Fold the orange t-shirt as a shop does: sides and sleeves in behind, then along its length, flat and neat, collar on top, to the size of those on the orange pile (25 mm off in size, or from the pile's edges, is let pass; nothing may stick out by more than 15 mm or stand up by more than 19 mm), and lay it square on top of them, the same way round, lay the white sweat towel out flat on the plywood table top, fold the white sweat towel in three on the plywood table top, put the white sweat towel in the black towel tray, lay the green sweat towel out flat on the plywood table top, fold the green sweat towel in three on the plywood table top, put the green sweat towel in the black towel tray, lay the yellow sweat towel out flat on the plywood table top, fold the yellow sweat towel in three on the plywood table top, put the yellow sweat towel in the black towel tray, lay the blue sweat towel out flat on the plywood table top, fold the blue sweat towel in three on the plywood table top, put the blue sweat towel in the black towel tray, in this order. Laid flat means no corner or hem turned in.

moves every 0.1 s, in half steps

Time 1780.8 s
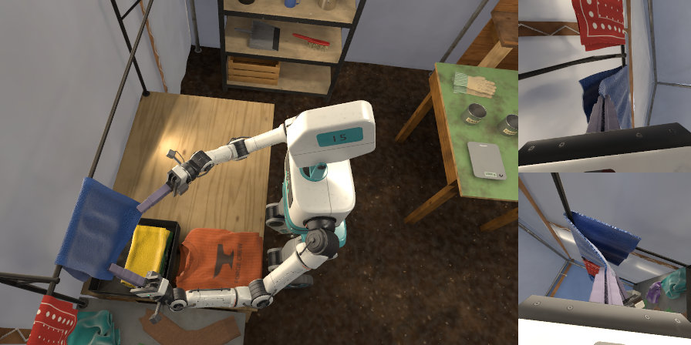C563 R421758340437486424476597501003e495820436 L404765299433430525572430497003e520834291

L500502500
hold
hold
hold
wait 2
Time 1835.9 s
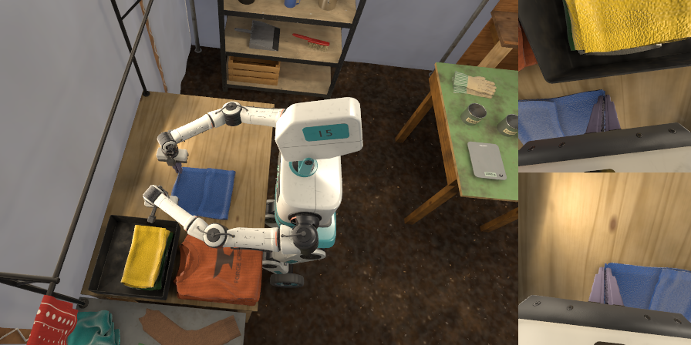C563 R424876435505600499600495493004e487803470 L421875386506599516400505507004e479803335

R503500501 L502502499
R505492502 L506494498498500501500
R510482503 L507484497496500501506
R512474502501500502500 L510476498
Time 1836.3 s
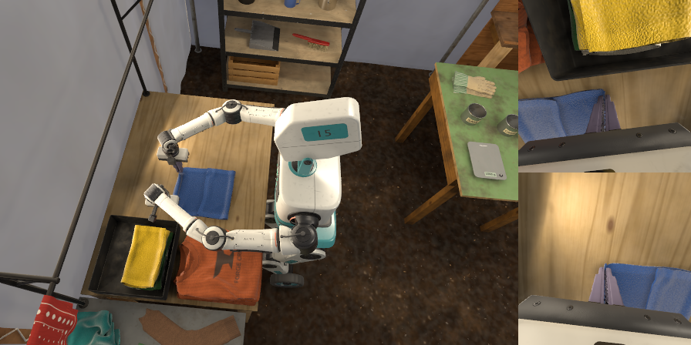C563 R426873436505600499600495493004e488802472 L422873386506599514400505507004e479803333

R513470501 L514472498496500501500
R515472500501500502500 L516474498
R519472499501500502500 L518474497499502503500
R522472500501500502500 L521472498499502503500
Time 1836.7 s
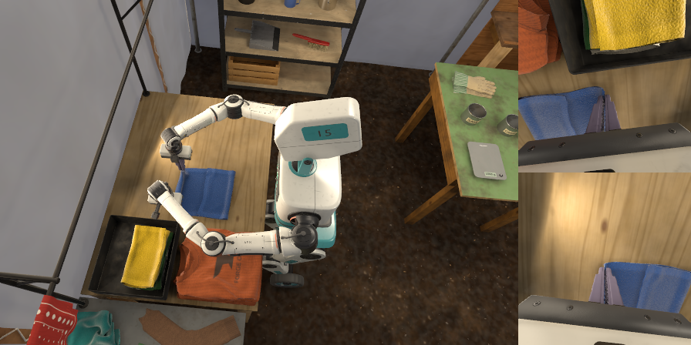C563 R429867435503600500600497493004e489800477 L425867386504599513400503508004e479801327

R523472499501500502500 L523474497496502501500
R523476499501500502500 L523476499496502501500
R523480499 L523478499
R523482499500500500500 L523480499499500503500
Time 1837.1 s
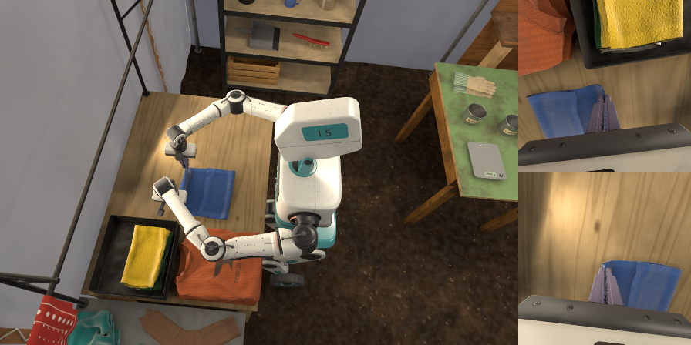C563 R434862435501600500600499493004e491799482 L430862386502599511400501508004e479799322

R521484498501500502500 L523484497
R519488499 L519488499498502501500
R511494500 L511494500
hold
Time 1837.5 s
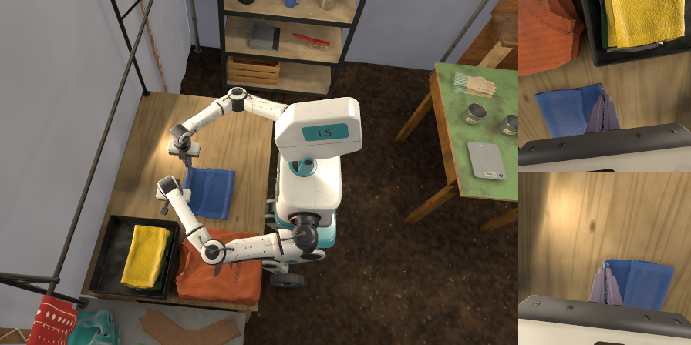C563 R437859435500600501600500493004e492798485 L434860385501599510400500509004e479799319

hold
R508496499 L508498499
R516494498498500501500 L514494498499500503500
R521492498499500503500 L519492499
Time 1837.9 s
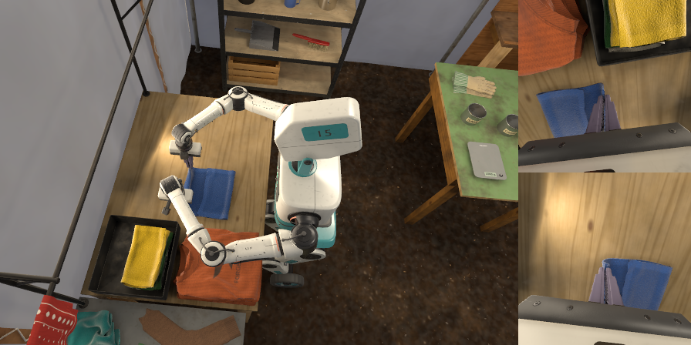C563 R440859435500600500600500493004e493798487 L436859385500599510400499509004e479799318

R523492499 L521492498498500501500
R525492498501500502500 L525492498498500501500
R525494498 L527492498499502503500
R527494498499500503500 L527494498499502503500
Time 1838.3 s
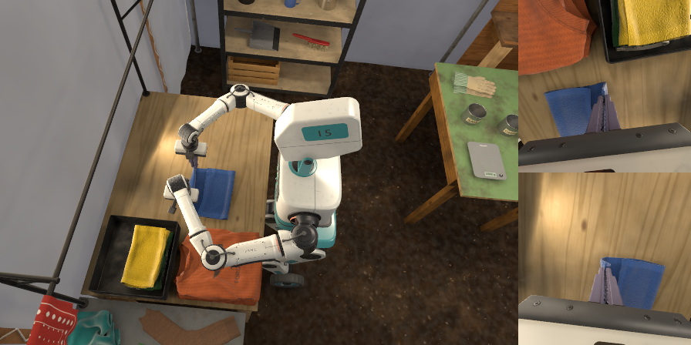C563 R445857434498600500600502493004e495798490 L441857385499600509401498510004e480798315

R530494499499500503500 L527496498499500503500
R532496500501500502500 L530496501499500503500
R534496499501500502500 L532496498497500503500
R535498497499500503500 L533498497
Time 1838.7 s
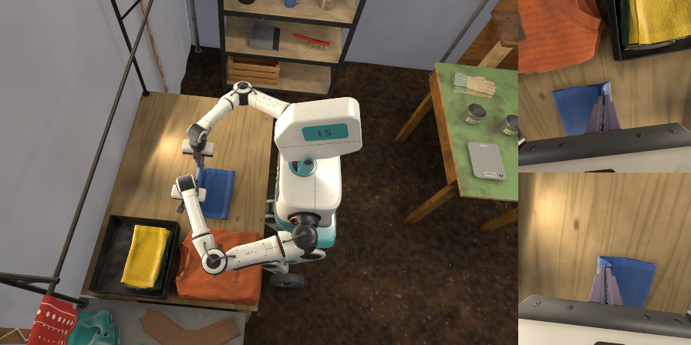C563 R452856434496600500600504493004e498798494 L448856385496600508401495510004e480799312

R535500497499500503500 L536500498499502503500
R536502498501500502500 L536502498499502503500
R536506498501500502500 L536504498
R538508498 L536508498496502501500
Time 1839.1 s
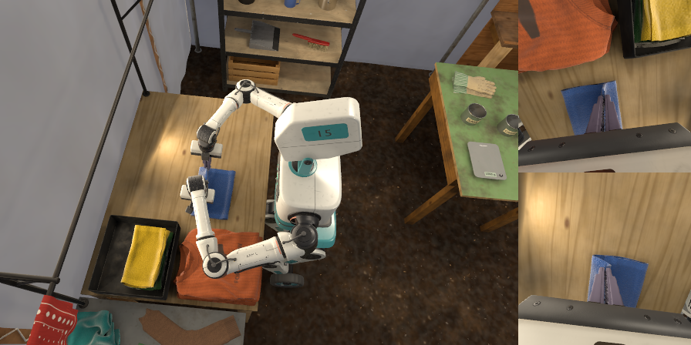C563 R460857433494600500600506493004e501799498 L456857384494600507401494511004e481799309

R538510498501500502500 L538510498
R536512498 L538512498497500503500
R536514498 L535514497
R536514498500500500500 L533516497498502501500
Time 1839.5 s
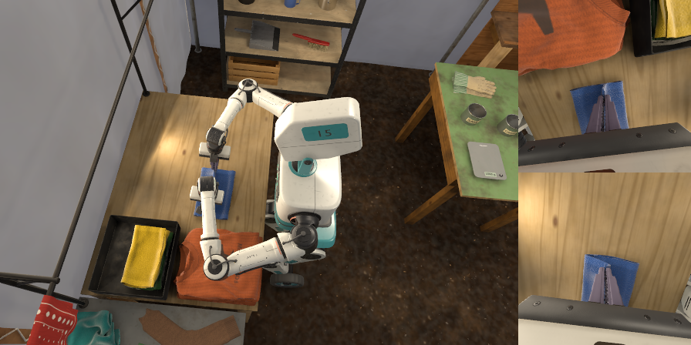C563 R468859433493600500599507493004e503801501 L464860384492600505401492511004e482801307

R533514497499500503500 L532516500498502501500
R530516499500500504500 L530516499497502503500
R530518499 L527518498498502505500
R527520498501500502500 L525520498
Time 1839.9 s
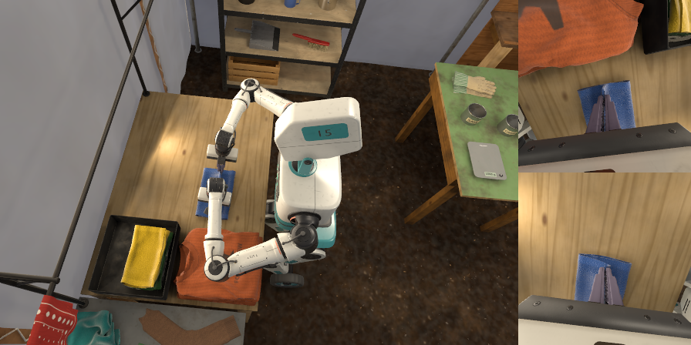C563 R475863433490599500599510493004e506803503 L470863384490599504401489513004e483803307

R525522498501500502500 L523520499499502503500e507526497
R521520498501500502500 L521520498499502503500e512546504
R519518499499500503500 L519518499499500503500e517558506
R519518499499500503500 L519518499499500503500e516552508
